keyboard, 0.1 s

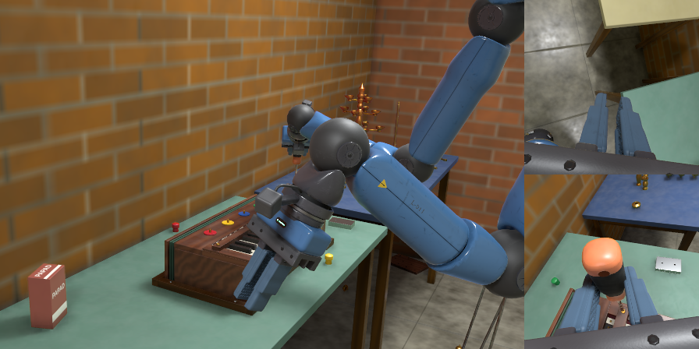R 121 386 1673, 4 57 82, 100 1 -5, 31. L 1 355 683, -46 88 -10, -61 -23 76, 15. Base. Camera 677, 1 27 96, 100 -4 0

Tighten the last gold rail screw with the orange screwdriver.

R> f2 x31
